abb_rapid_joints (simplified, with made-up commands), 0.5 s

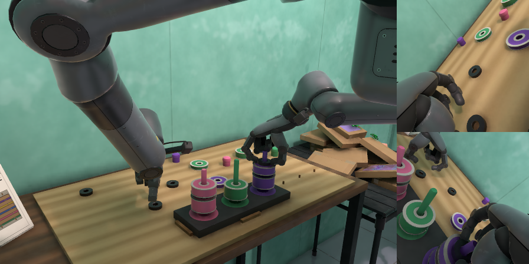R joints 0 41 -51 127 -3 -67 49, 417 -92 107, 1 -1 -100, 96 27 0, 15, tips 17 24 108, 26 67 109, 6 45 64, -14 43 57. L joints 62 58 -107 95 10 -18 82, 559 149 50, 1 0 -100, -84 54 0, 25, tips 18 -18 108, 26 -74 108, 6 -44 74, -13 -41 66. Torso joints 755. Camera -78 561 447, 72 -63 -31, -66 -75 0
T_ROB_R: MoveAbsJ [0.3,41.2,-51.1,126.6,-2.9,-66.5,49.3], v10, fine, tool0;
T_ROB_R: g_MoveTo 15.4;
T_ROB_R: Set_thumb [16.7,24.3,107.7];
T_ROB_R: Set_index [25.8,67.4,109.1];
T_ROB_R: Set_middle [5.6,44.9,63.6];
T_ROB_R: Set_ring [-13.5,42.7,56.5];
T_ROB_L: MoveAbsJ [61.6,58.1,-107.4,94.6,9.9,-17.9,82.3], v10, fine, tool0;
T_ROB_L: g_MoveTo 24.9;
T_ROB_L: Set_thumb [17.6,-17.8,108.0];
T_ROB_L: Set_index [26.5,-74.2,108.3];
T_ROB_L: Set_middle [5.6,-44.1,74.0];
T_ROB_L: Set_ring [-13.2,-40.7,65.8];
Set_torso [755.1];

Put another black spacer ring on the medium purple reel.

T_ROB_R: MoveAbsJ [0.4,41.2,-51.1,126.6,-2.9,-66.5,49.3], v10, fine, tool0;
T_ROB_R: g_MoveTo 24.7;
T_ROB_R: Set_thumb [16.5,16.5,107.7];
T_ROB_R: Set_index [26.0,75.0,109.3];
T_ROB_R: Set_middle [5.6,44.9,65.7];
T_ROB_R: Set_ring [-13.5,41.7,58.6];
T_ROB_L: MoveAbsJ [56.7,54.6,-104.5,89.2,7.3,-16.8,82.2], v60, fine, tool0;
T_ROB_L: g_MoveTo 23.6;
T_ROB_L: Set_thumb [18.0,-19.6,107.1];
T_ROB_L: Set_index [26.6,-72.2,109.0];
T_ROB_L: Set_middle [5.6,-44.3,74.6];
T_ROB_L: Set_ring [-13.2,-40.5,67.2];
